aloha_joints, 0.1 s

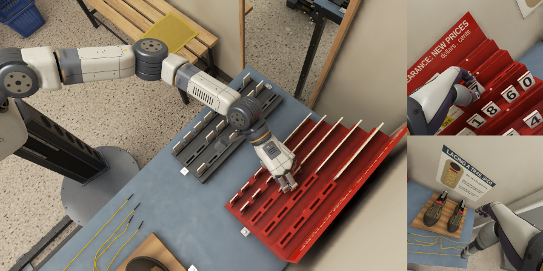R joints 125 18 -83 94 -91 97 -104, 498 6 506, 0 0 -100, 100 0 0, 96, tips 15 -12 123, 21 106 124, 4 106 125, -13 107 122, -28 104 102. L joints 19 63 -9 66 89 -34 -32, 614 630 139, 40 2 -91, -91 -1 -40, 17, tips 16 -44 123, 21 -75 126, 4 -75 126, -9 -33 67, -20 -33 62. Torso joints 722. Base. Camera 713 439 990, -37 10 -92, 55 82 -13
[0.336, 1.105, -0.152, 1.151, 1.547, -0.586, -0.550, 0.17, 0.016, -0.044, 0.123, 0.021, -0.075, 0.126, 0.004, -0.075, 0.126, -0.009, -0.033, 0.067, -0.020, -0.033, 0.062, 2.181, 0.317, -1.443, 1.645, -1.595, 1.689, -1.817, 1.00, 0.015, -0.012, 0.123, 0.021, 0.106, 0.124, 0.004, 0.106, 0.125, -0.013, 0.107, 0.122, -0.028, 0.104, 0.102, 0.722, 0.000, 0.000, 0.000]

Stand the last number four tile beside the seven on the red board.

[0.339, 1.121, -0.152, 1.168, 1.538, -0.595, -0.523, 0.17, 0.016, -0.044, 0.123, 0.021, -0.075, 0.126, 0.004, -0.076, 0.126, -0.010, -0.033, 0.067, -0.019, -0.034, 0.063, 2.181, 0.318, -1.443, 1.646, -1.595, 1.689, -1.817, 1.00, 0.015, -0.012, 0.123, 0.021, 0.106, 0.124, 0.004, 0.106, 0.125, -0.013, 0.107, 0.122, -0.028, 0.104, 0.102, 0.722, 0.000, 0.000, 0.000]
